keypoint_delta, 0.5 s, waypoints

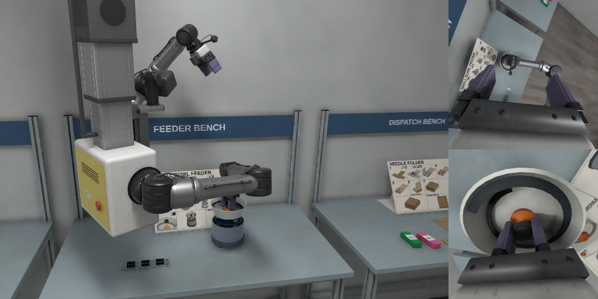R 32 733 1513, 0 100 0, -67 0 74, 31. L -49 119 1525, 59 80 8, 40 -20 -90, 94. Base. Camera 922, 0 29 96, 100 -2 0

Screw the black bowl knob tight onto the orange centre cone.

R500500500459500518542500481 L500500500
